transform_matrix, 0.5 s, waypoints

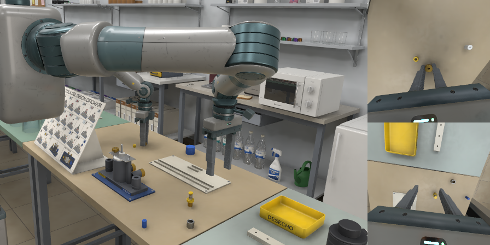R 497 -378 151, 0 0 -100, -100 0 0, 70. L 664 245 16, 0 1 -100, 82 57 0, 24. Base. Camera -276 -1027 590, 66 70 -28, 74 -67 5
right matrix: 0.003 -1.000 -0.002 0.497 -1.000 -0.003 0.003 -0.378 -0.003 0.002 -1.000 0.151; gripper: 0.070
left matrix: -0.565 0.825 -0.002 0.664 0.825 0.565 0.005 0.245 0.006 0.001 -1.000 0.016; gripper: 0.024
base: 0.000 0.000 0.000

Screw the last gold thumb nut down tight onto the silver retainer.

right matrix: 0.003 -1.000 -0.002 0.497 -1.000 -0.003 0.002 -0.378 -0.002 0.002 -1.000 0.151
left matrix: -0.580 0.815 -0.005 0.661 0.815 0.580 0.006 0.241 0.008 -0.001 -1.000 0.041; gripper: 0.019
